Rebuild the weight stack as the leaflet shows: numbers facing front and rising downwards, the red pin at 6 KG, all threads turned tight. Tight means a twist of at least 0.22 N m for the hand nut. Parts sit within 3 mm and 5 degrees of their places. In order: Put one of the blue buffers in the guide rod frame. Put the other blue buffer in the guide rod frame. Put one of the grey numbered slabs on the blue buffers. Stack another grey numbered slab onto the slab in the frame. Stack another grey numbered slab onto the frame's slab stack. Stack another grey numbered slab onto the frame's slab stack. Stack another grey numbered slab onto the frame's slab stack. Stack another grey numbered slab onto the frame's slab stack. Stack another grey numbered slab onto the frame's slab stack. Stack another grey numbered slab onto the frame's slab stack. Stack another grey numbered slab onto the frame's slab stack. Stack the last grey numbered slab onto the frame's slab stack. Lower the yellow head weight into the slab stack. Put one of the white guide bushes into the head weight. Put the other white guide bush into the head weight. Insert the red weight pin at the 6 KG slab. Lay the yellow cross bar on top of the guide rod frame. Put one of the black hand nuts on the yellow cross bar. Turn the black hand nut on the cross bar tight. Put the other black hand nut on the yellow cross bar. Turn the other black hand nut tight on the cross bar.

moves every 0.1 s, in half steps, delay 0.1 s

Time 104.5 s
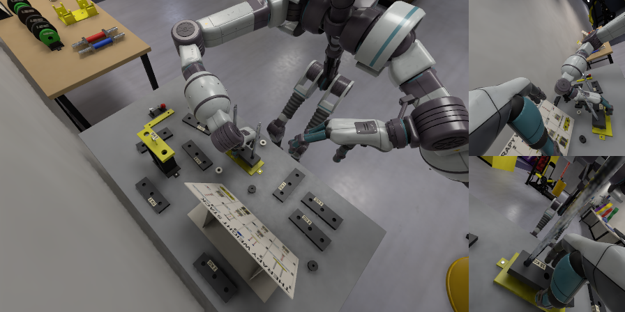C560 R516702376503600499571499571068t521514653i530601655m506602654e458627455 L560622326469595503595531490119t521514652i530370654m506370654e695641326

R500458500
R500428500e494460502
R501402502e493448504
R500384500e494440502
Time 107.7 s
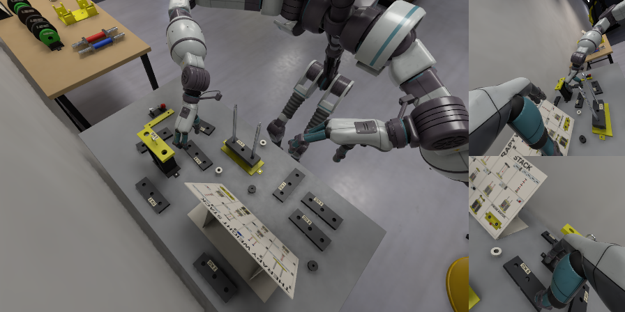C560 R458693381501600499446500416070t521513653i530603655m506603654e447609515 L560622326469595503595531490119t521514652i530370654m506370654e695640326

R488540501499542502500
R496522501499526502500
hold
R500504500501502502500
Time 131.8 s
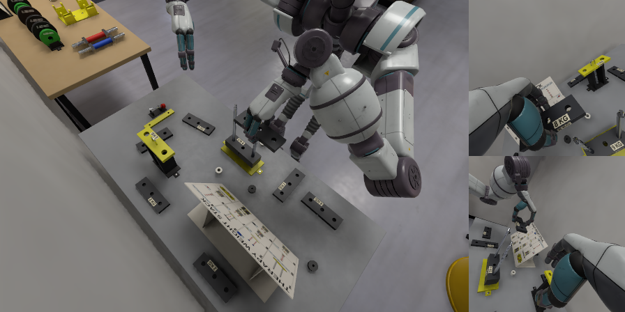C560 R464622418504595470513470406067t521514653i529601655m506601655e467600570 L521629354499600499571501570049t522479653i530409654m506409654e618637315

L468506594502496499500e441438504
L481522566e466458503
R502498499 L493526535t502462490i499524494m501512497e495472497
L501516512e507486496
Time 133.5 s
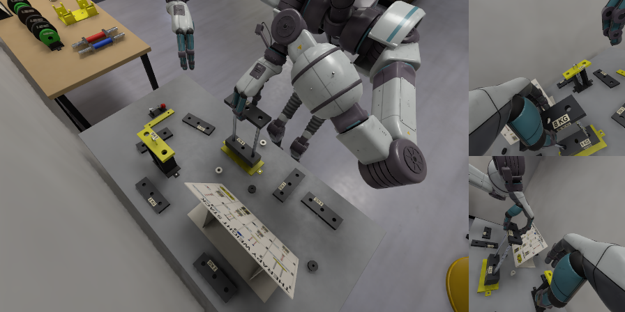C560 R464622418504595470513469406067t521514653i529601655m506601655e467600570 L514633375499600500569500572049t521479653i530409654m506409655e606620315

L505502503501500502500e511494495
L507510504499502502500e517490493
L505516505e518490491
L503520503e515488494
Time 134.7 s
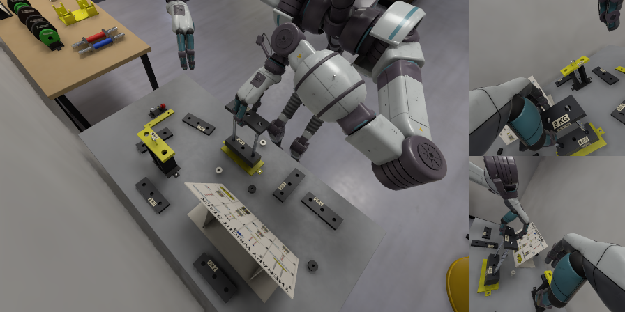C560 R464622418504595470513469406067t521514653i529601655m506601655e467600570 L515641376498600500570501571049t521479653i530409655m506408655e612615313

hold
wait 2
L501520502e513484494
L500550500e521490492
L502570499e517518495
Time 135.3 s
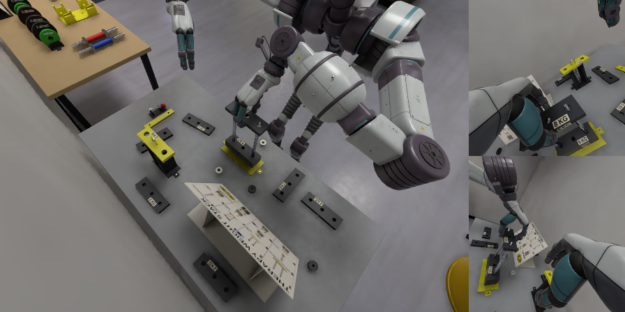C560 R464622418504595470513469406067t521514653i529601655m506601655e467600570 L515645376498600499570501571049t521479653i530409655m506408655e612614313

L502580501e515542496
L502586501502500501500e511550503
L502586501e513550503
L502586501e513548503
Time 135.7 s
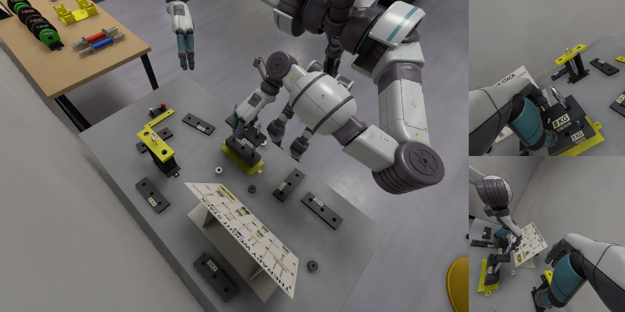C560 R464622418504595470513469406067t521514653i529601655m506601655e467600570 L515664376498600500570501571049t521479653i530409655m506408655e615621313

L502584501e512548505
L502578501t504463491m500514496e512544505
L502570501e510540506
L502556501e508534506
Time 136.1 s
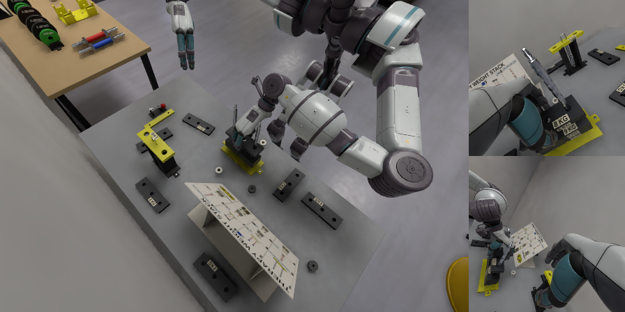C560 R464622418504595470513469406067t521514653i529601655m506601655e467600570 L515682375498600500570501572049t521479653i530409655m506408655e618632314

L501542504e505524505
L501528504e503514503
L501518502e502510501
L502508501e502504499
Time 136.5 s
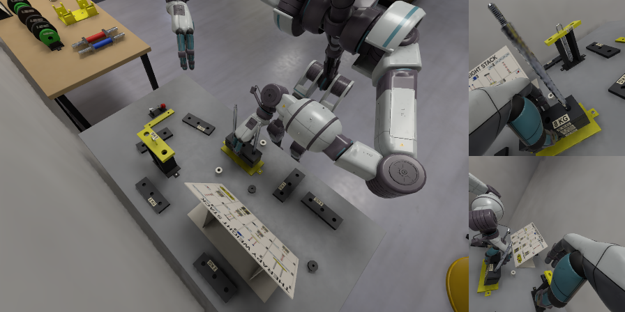C560 R464622418504595470513469406067t521514653i529601655m506601655e467600570 L515692375498600500570501571049t521479653i530409655m506408655e619637315

L502498501
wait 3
L502500501t502481497i499513498m500507498
Lt500501500i500501500m500501500
Li500499500m500499500
hold
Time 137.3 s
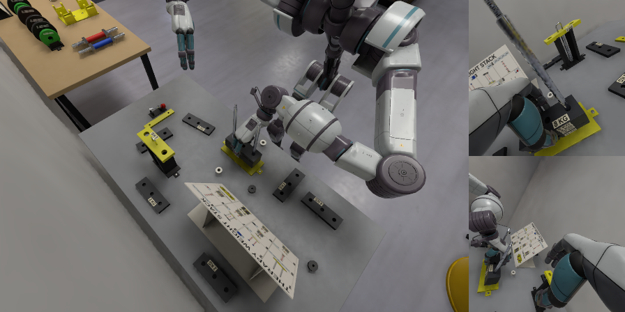C560 R464622418504595470513469406067t521514653i529601655m506601655e467600570 L515693375498600500570502571051t521479653i530408655m506408655e619638315

Lt500500499i500500499m500499500
Lt500501500i500500499
Lt500505500i500496500m500496500
Lt500506500i500492500m500492499
Li500491500m500492499
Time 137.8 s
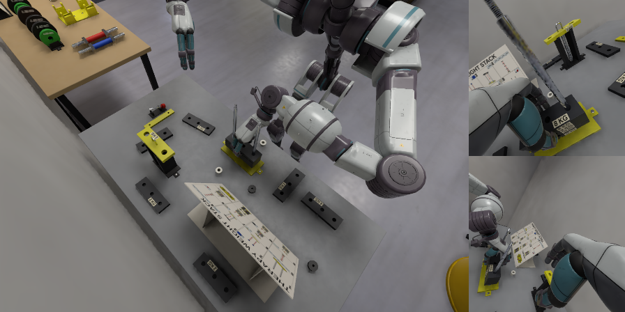C560 R464622418504595470513469406067t521514653i529601655m506601655e467600570 L515693376498600500570501571057t521482653i530405654m506405655e619638315

Lt500502500i500496500m500496499
hold
Lt500499500i500502500m500501500
L498486501i500501500
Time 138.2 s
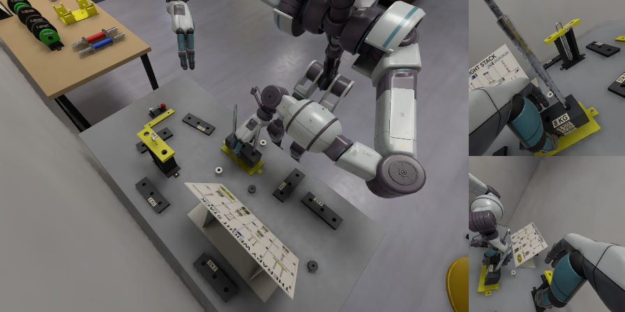C560 R464622418504595470513469406067t521514653i529601655m506601655e467600570 L515693376498600501570501571068t521487653i530398654m506398654e619638315

L498458501
L500426500e490458494
L500400500e489440491
L500386500e487434491
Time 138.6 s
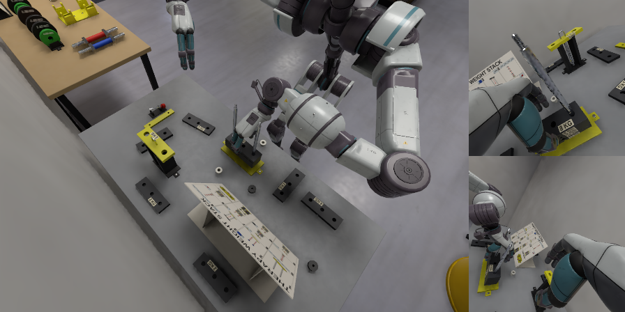C560 R464622418504595470513469406067t521514653i529601655m506601655e467600570 L515682376498600500570501571066t521485653i530399654m506398654e618634314

L498382501e486436494
L498396501t500502500i500498500m500498500e486442496
L500420500e489454499
L508444492e505468496
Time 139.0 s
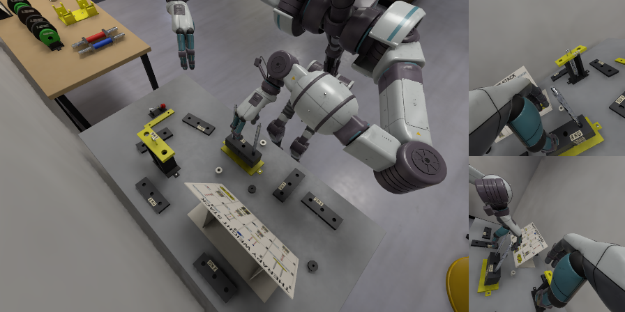C560 R464622418504595470513469406067t521514653i529601655m506601655e467600570 L515659376497600501570501571068t521486653i530398654m506398654e616621313

L523456477e533474491
L545474460500508500500e577488485
L565490442500526500500e632498484
L578512430500542500500e676512490
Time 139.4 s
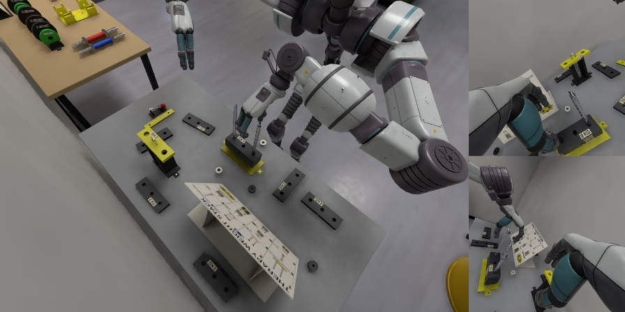C560 R463622419504595469513469406067t521514653i529601655m506601655e467600570 L521651370498600500573502568070t521487653i530397654m506397654e623615311

R504498499500500500500 L578530430500552500500e690518503
L571548436502558499500e685520516
R498500501 L567560442502562501500e673516530
L563570443502564501500e653506536
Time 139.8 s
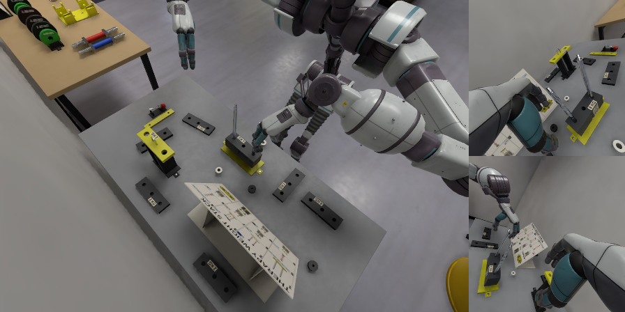C560 R464622418504595469513469406067t521514653i529601655m506601655e467600570 L537658356499600500594501534070t521487653i530397654m506397654e661618311

L560574446502562501500e618500535
L554576449502558501500
L550580455502556501500
L544582458502554501500
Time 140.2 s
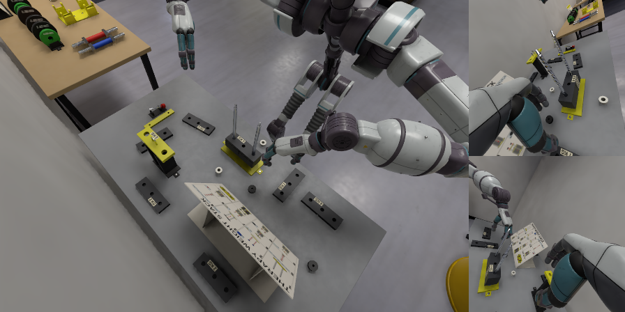C560 R464622418504595469513469406067t521514653i529601655m506601655e467601570 L550674345499600500599501490070t521487653i530397654m506397654e686619318

L543586461502554499500
L538586464500558500500
L533584468500558500500
L523566479500548500500e477518494
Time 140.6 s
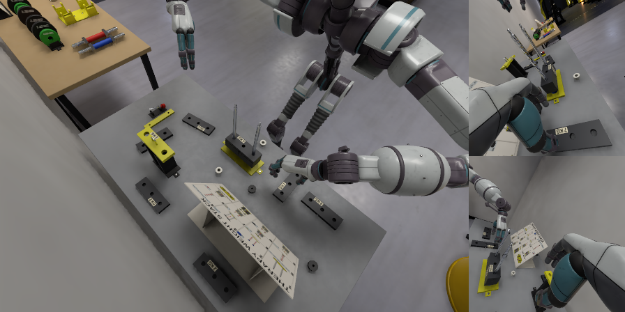C560 R464622418504595469513469406067t521514653i529601655m506601655e467600570 L559692337498600501586502450070t521487653i530397654m506397654e692624321

L512542490500534500500
L503518497500518500500
hold
hold
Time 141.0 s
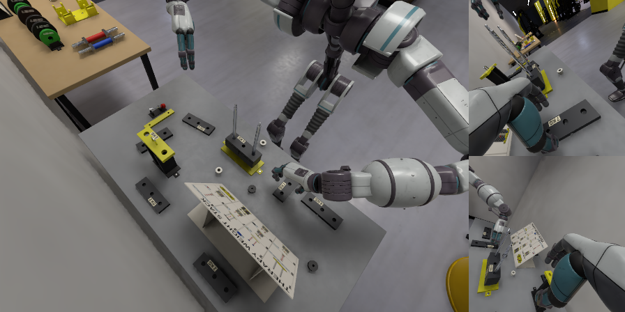C560 R464622418504595470513469406067t521514653i529601655m506601655e467600570 L561700335498600501574503433070t521487653i530397654m506397654e689627320

hold
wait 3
L500502500
L499502498
hold
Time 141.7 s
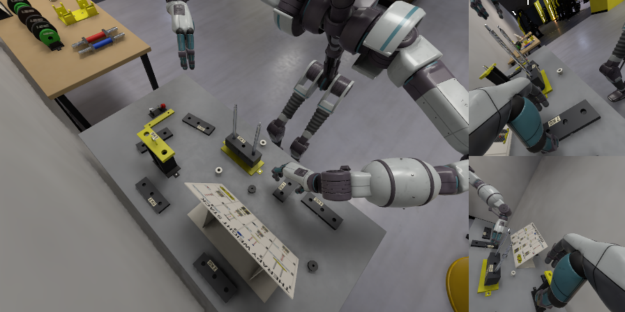C560 R464622418504595469513469406067t521514653i529601655m506601655e467600570 L561700335498600501574502433070t521487653i530397654m506397654e688627320

hold
hold
L514510515
L527524528
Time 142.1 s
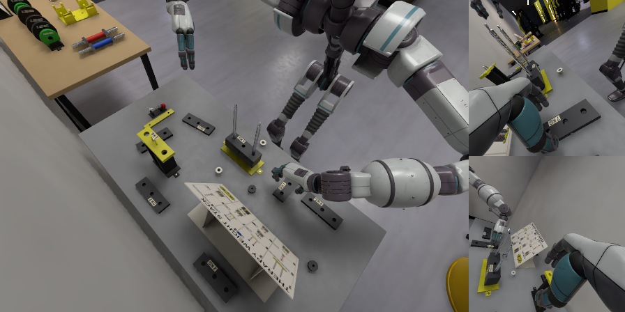C560 R464622418504595469513469406067t521514653i529601655m506601655e467600570 L561700335498600501574502433070t521487653i530397654m506397654e688627320

L527538528500502500500
L517544516
L508542508
L503536503
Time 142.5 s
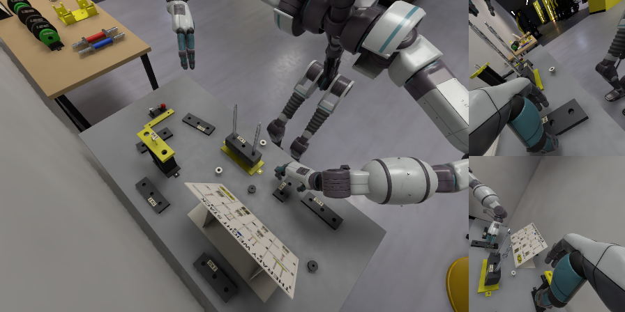C560 R464622419504595469513469406067t521514653i529601655m506601655e467600570 L566708340498600501573502432070t521487653i530397654m506397654e692628322

L501528502
L500520500
L502510499
L502506499
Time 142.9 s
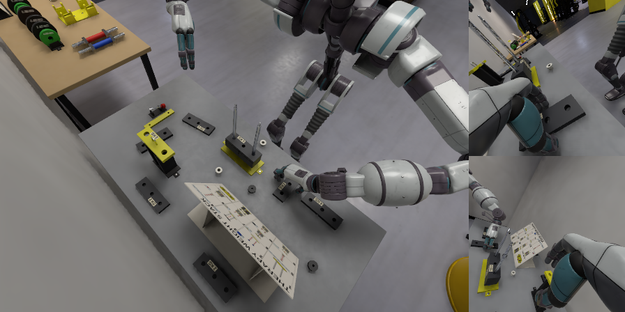C560 R464622418504595469513469406067t521514653i529601655m506601655e467600570 L566713340498600501573502432070t521487653i530397654m506397654e691631322

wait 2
L500504500
hold
Lt500496500i500504500m500503500
Lt500492500i500507500m500507500
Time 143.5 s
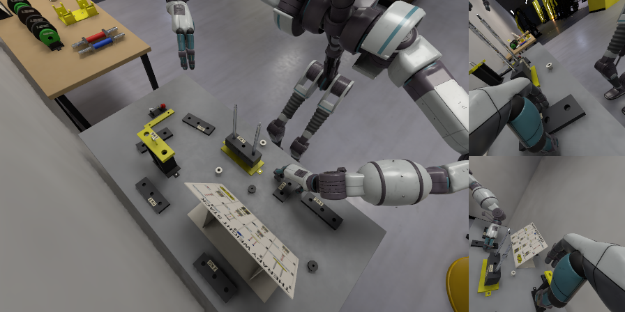C560 R464622418504595469513469406067t521514653i529601655m506601655e467600570 L566713340499600501573501432070t521487653i530397654m506397654e691631322

Lt500489500i500510500m500510500
L500502500t500488500i500511500m500511500
Lt500489500i500511500m500511500
Lt500501500i500501500m500499500
